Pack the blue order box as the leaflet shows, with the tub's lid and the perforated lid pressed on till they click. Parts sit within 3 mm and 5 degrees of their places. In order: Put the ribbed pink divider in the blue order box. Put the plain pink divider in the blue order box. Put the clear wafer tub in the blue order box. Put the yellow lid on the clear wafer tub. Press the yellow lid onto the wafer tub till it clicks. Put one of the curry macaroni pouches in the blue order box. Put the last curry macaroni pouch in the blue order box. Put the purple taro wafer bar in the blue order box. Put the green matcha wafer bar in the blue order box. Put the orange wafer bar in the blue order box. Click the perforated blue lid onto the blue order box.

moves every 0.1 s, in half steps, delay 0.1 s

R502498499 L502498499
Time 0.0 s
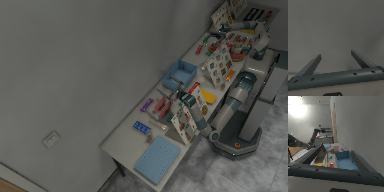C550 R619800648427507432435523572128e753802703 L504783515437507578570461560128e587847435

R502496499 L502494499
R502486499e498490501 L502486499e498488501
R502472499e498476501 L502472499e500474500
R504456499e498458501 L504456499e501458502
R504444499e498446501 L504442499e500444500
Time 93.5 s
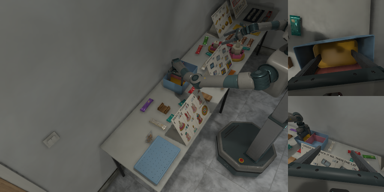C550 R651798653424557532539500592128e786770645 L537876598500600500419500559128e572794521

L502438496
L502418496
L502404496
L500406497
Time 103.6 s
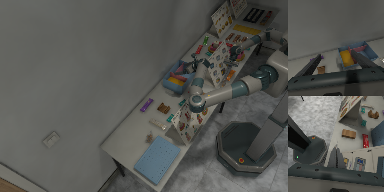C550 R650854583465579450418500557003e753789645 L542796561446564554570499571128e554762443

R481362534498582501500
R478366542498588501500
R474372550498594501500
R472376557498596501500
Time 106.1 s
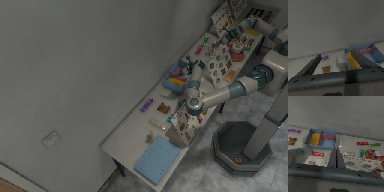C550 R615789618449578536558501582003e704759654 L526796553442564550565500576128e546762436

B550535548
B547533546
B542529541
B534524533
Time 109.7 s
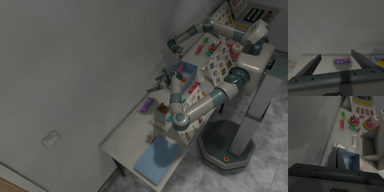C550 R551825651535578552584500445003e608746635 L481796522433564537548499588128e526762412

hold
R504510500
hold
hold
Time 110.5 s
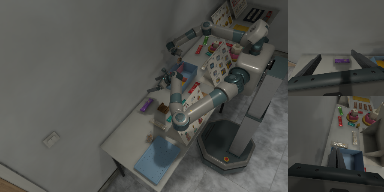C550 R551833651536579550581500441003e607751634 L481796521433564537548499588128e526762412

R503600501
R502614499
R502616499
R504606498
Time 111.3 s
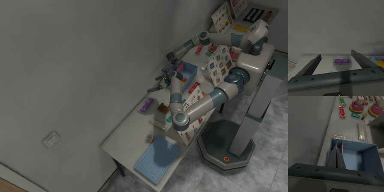C550 R551862651536579550581500441003e604771627 L481796521433564537548499588128e526762412

hold
hold
R502500499
hold
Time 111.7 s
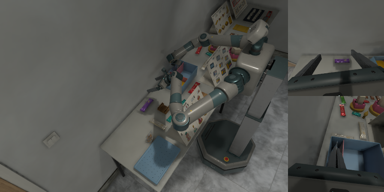C550 R551865651536579550581500442003e604773626 L481796521433564537548499588128e526762412

hold
R502498499500500500514
R504498500500500500511
hold
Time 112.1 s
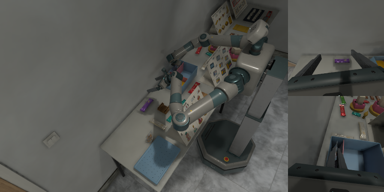C550 R551865651536579550581500442015e603774625 L481796521433564537548499588128e526762412

R504498500
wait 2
R503494501
R503474501
R503448501
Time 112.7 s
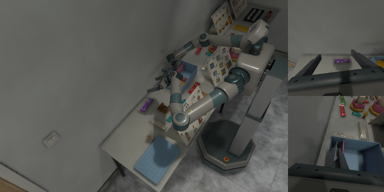C550 R551865651536579550581500442014e603774625 L481796521433564537548499588128e526762412

R503430501
R504428498
R504446500
R504468500
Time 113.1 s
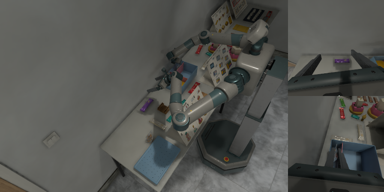C550 R551857651536579550581500442014e604768629 L481796521433564537548499588128e526762412

hold
hold
hold
R513492509489494500540 L503512483499494498460
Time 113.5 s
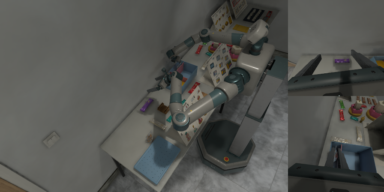C550 R551853652536579550581500442014e605765630 L481796521433564537548499588128e526762412

R523484522478486499540 L501528464500486496460
R539468544465472500540 L499554435500470489460
R551454560456460504516 L499572410498454486473
R560436576454446514500 L498588389496436482500
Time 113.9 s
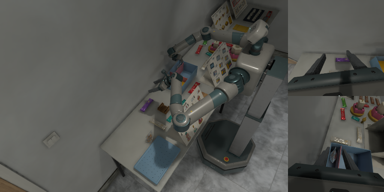C550 R554852654534583545584495447062e609762636 L481800517432566533543498590077e527762410

R567420586455438522500 L497596376496424482500
R573406590466434531500e702424628 L498598374495414485500
R578398590480432538500e717432611 L499596376494410487500
R583392583497430541500e729438590 L500594377495408494500
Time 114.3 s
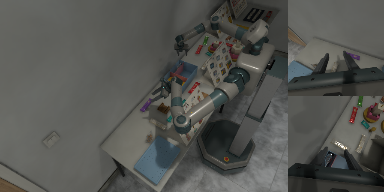C550 R563841667514594532597494476070e634751657 L480814500432573508508497600061e528766409

R590390574512430541500 L501594381493408499500
R597388560527430536500 L502600383491408504500e487554543
R602388542538430531500 L504608386491410509500e486552548
R602388522548432524500 L504612397490418511500e483538549
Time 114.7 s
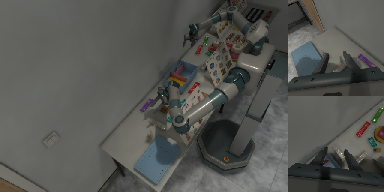C550 R576825679481592533598515514070e671742670 L479829481438574474461499592061e527773414

R598390504557434518500 L505608414489430514500e479524551
R589394488560440511500 L503594439490448511500e478516549
R581404479558448507500 L504572459493466510500e484514542
R564422478549460502500 L502546479496482506500
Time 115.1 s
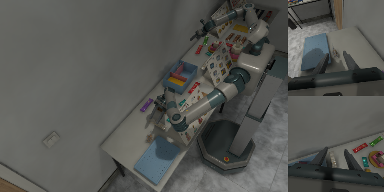C550 R591808682457577546584516552070e702741670 L480846467450569447428501569061e524778421

R548440481539470500500
R529462487
R515478493 L501502497500498500500
R505492498504496500500
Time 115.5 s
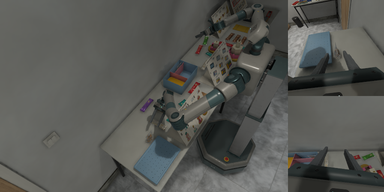C550 R600797679446565553572502570070e717742667 L480852464453567442422500563061e523779424

hold
L502498499
R504498498
L501500497500500500475
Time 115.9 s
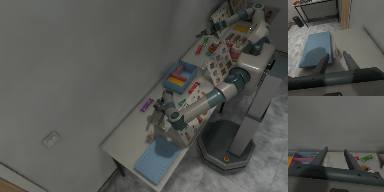C550 R600796679445564554571501571070e718742667 L480853464453567442422500563061e523779424

L491508489
L479520477500498500500
L465536461500496500500
L456550450502496499500
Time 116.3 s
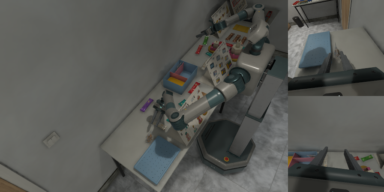C550 R600796679445564554571501571070e718742667 L479854463453567442422500562036e523779424

L457552447
L463548451
L470540458
L477532469
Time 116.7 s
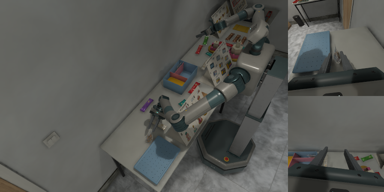C550 R600796678445564554571501571070e718742667 L472861456455567441421500561036e525781421

L486520478
hold
L498504496500500500500
hold
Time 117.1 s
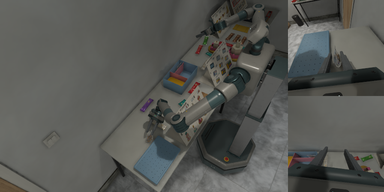C550 R600796679445564554571501571070e718742667 L469866452455567441421500561036e525781420

hold
L502498499
hold
hold
L501498497
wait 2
L501498497500500500465
hold
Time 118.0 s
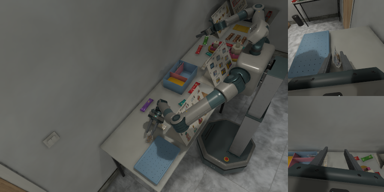C550 R600796678445564554571501571070e718742667 L469866452455567441421500561036e525781420

hold
L502498499
hold
hold
L502474499
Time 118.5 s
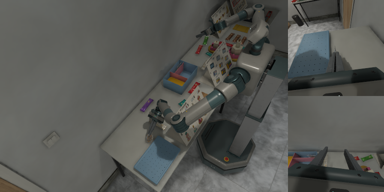C550 R600796679445564554571501571070e718742667 L469866452455567441421500561003e525781420

L502448499
L502410499
L503380503500502500500
L502352514500516500500
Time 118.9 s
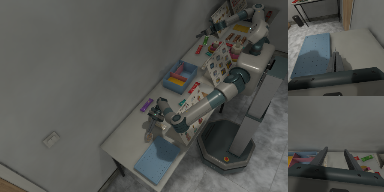C550 R600796678445564554571501571070e718742667 L469858452455567441421500561003e526779418

L502336534500534500500e507426457
L503338566498550501500
L508352602498562501500
L514386638498570501500
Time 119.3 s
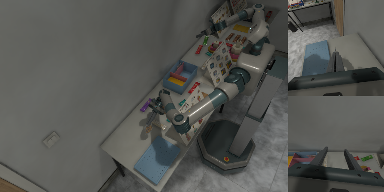C550 R600796678445564554571501571070e718742667 L469834458445568451433500574003e527768412

L517420665499576503500
L520454686501584502500
L522476696501588502500e476504544
L527488703500592500500e476504544
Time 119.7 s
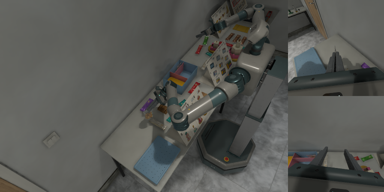C550 R600796679445564554571501571070e718742667 L471822483430567476468500595003e525765414

L531494705500596500500e478502543
L535498706500598500500e480504539
L540498706502600499500e482502534
L545498703502602499500e483502536
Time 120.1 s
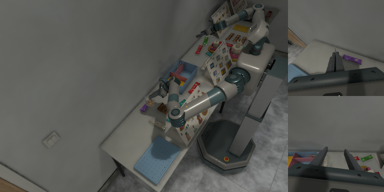C550 R600796679445564554571501571070e718742667 L475821515427567512517501598003e521766421

L553498702502604499500e481498541
L565496699502606499500e478492549
L574496695503604501500e474488560
L584494688503604501500e471484577
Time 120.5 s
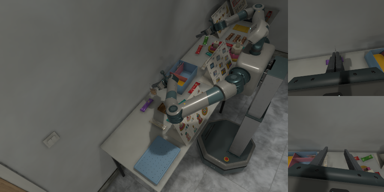C550 R600796679445564554571501571070e718742667 L484821546444568548566501575003e518766428

L593494682502602499500e467478594
L599492672502598499500e466464605
L602492663502592499500
L601490652504586498500
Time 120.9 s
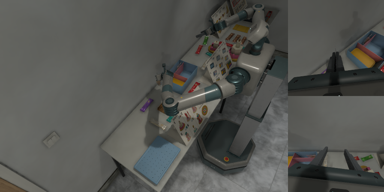C550 R600796679445564554571501571070e718742667 L498821574477568570595501530003e513763440

L597490643502578499500
L595490639502576499500
L600490644502574499500
L607494649502574499500
